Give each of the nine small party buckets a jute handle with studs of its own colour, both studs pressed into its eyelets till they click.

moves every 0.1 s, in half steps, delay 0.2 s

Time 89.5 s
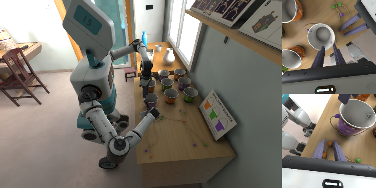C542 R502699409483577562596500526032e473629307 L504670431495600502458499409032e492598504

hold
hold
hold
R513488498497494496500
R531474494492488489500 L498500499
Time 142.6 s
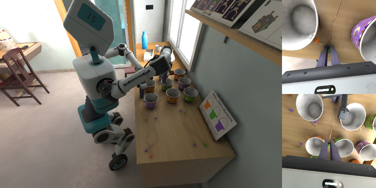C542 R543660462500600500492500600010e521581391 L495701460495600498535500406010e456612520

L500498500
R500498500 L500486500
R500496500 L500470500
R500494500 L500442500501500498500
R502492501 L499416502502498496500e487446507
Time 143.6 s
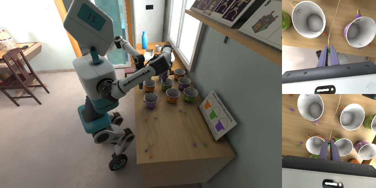C542 R544658462500600500489500599010e521581391 L494671463501600498536497407010e451596523

R485498503500474500500 L518452613496482495500
R476500507498472499500 L527476622496482495500
R466500511498472499500 L534494621496480495500
R459500516499470502500 L543502614496480495500
R454500523501470503500 L550502609497480494500
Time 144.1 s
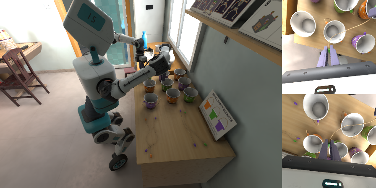C542 R539656463501600500468500595010e521581390 L499656491506600494550492414010e436591538

R447500530500472500500e492490523 L556502601497480494500
R442500539500472500500e488488534 L561500593494480494500
R438500551500470500500 L565500581494480494500
R436502559499470502500 L568500571497480494500
R438500571501472503500 L567500557497480494500
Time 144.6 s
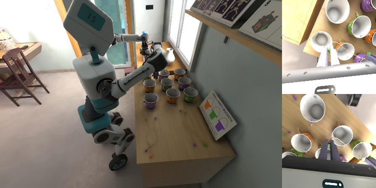C542 R526656470500600500445500583010e519579396 L512656517511599490564485424010e433597544

R441504579502472501500 L564506546495480493500
R450522580502474501500e474514577 L554522534494482494500
R463542573503480499500e477524572 L543542521496486495500
R478564554503486499500e488534555 L531562510497490496500
R489574533501490498500e498538538 L518574505499494497500
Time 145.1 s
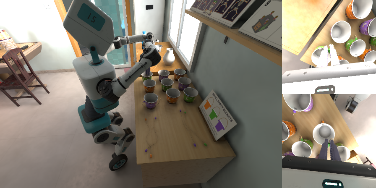C542 R510659490499600499424500565010e513582416 L529659533517598486576478439010e443602536

R496560516 L508560502
R499538506502500501500 L503538499
R500518500 L499516497
hold
hold
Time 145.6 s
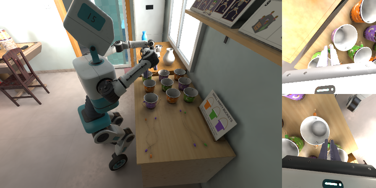C542 R506674499500600500419500559010e512590426 L533674535520597486578476443010e445611535

hold
R496502503 L494504503
R491506509 L485508506
R481514519500498500500 L474514511500498500500
R473520524 L466520516
R468522526 L464522519
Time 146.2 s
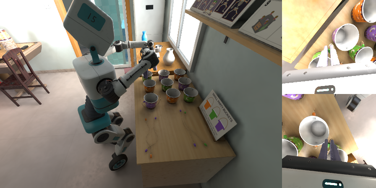C542 R505676499500600500419500559010e512591426 L532676535520597486578476443010e443611537

R469520524501500498500 L466522520
R477516517 L474516518
R485510510 L484510512
L493504505
R499502502
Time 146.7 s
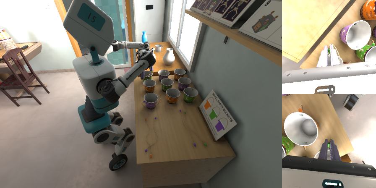C542 R498681505500600500419500558010e508594433 L523681540520597486579475444010e434613546

hold
hold
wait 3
R503500504 L500500496
R503500506 L499500490
R503500506 L498500492
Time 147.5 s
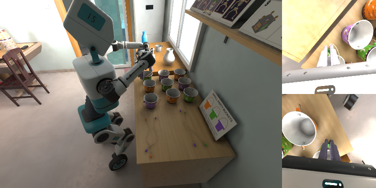C542 R497681506500600500419500558010e508595434 L522681541520597486579476443010e433613547

R504500505 L496500495
R503500504
R501502503 L498502499
L498504499
R502504501 L498506499
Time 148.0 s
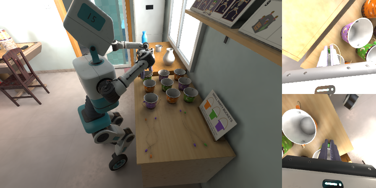C542 R498682507500600500419500558010e507596435 L521681539520597486579476443010e433612547

R502506501
L499504497
hold
R501500503
R504500505 L497500496
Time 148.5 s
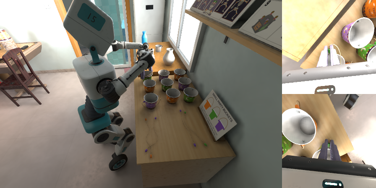C542 R498682508500600500419500558010e507596435 L521682539520597486579476444010e432613547

R506498506 L494498494
R509498509 L491498491
R509496512 L492498486
R510496515 L489500483
R512496516 L489500483
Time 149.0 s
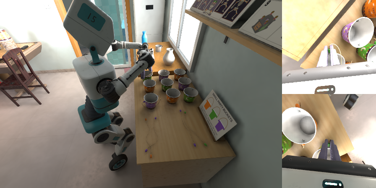C542 R498682508499600499419500558010e507597436 L520682539521597487579476444010e431612548

L492500486
L493502487
R509496505 L498504492
R504498500 L502506496
R503498499 L501504498
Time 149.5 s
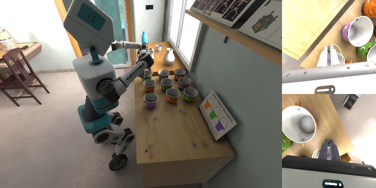C542 R499682509499600498419500558010e506598437 L520681538521597488579476444010e430612549

hold
hold
R500500500
R500500500500500500514 L498500499500500500514
hold
L500500500
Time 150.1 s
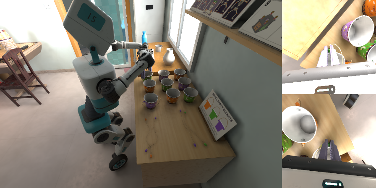C542 R499682509500600500419500558010e507597436 L520682538520597486579476443010e432612548

hold
hold
hold
R498498499 L500498500
R496490498 L501490503
R497476496 L503476504
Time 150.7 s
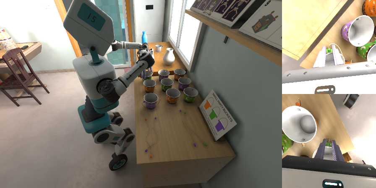C542 R499682509500600500419500558024e507597436 L520682538520597486579476443024e431612548

R499456497e493474496 L502456501
R501444503e489470496 L499444497
R501452503 L498452499
R501470503 L498470499
R502486501 L498486499
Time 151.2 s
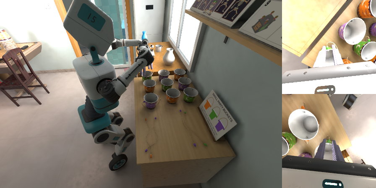C542 R499672509500600500419500558024e505592435 L520672538520597486579476443024e431609547

hold
hold
L502500501
hold
B500500499
B500500494
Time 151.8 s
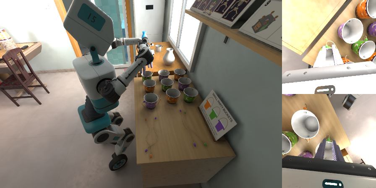C542 R499669509500600500419500558024e505591435 L520669538520597486579476444024e431607547

B500500484
B500500472
L502500496 B500500461
R501500498 B500500452
B500500444
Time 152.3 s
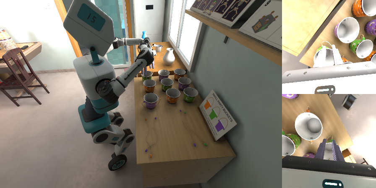C542 R503669504500600500422500562024e505591430 L525669532519597485576476440024e437607546

R501500498 B500500436
L501500498 B500500431
R501498498 B500500427
B500500425
R500500500 B500500424
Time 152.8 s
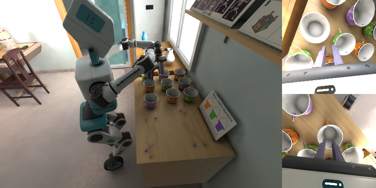C542 R518669481500600500438500578024e503591408 L546669503515597481560476424024e463607536

B500500425
B500500428
B500500433
B500500440
B500500448
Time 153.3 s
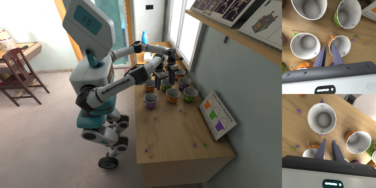C542 R529669447500600500463500593024e494591382 L562669460509597478536476410024e493607516

B500500457
B500500466
R499500502 L501500503 B500500477
B500500489
R500500504 L500500504
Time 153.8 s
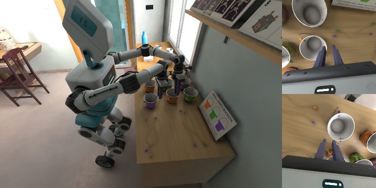C542 R531669424500600500481500598024e484591367 L566669431505597477518476405024e508607499

R501500503
hold
hold
R496500486500510500500 L504500514502510496500
R489500469500526500500 L511500531506522494503
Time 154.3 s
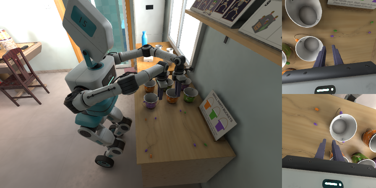C542 R531669423500600500483500599024e483591366 L566669429504597476517476404024e509607498

R480500441500548500500 L520500556511542488500
R472500414499568502503 L528500582516562484504
R466498395499586502500e464458416 L534500605521578482500
R460500380497598501504e451452414 L539500621524590481506
R457500374497602501500e446458416 L542500628526594482500
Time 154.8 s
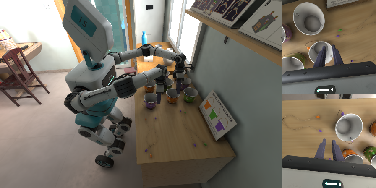C542 R527669410500600500518500598024e480586354 L570669441506598482484483403024e508607502

R457500374496604503500 L541500625528594486500
R459504375496604503500e443492412 L537502609528584490500
R459512375496602500503e445522397 L530504591523570495500
R457536374496602500500e447554392 L522512564517550498500
R459562378496600500500e449578397 L513518539510530499500
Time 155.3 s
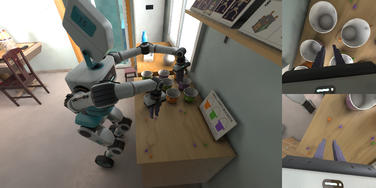C542 R515669376499600498592502540028e464577329 L581669474512599499415510449030e506607510

R464584387496592500500e454586413 L507514517505514498500
R469590406496578500500e460580435
R477570433496554500500e472562460
R486544458496532500500 L501500498500500500500
R494520481498516499500
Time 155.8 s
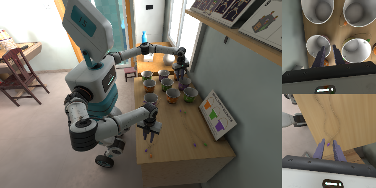C542 R505687344497600497588501453031e450596303 L584672484514599504405515474030e505608512

hold
hold
hold
hold
hold
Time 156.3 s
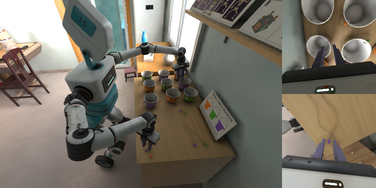C542 R503693338497600496580500440031e447601300 L584672484514599504405515474030e506608512

hold
R502500501
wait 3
L499508502
L500520504
L502534505
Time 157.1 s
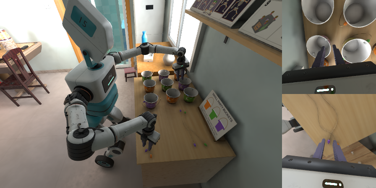C542 R503693339497600496580500440031e447601300 L584672484514599504405515474030e506608512

L500544504500498500500
L501536503
L499524502500500500470
L500512500
hold
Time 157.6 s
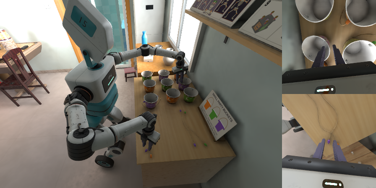C542 R503693339497600496580500440031e448601300 L584681485514599504405515473030e506612513

hold
hold
hold
L500498500
L500486500
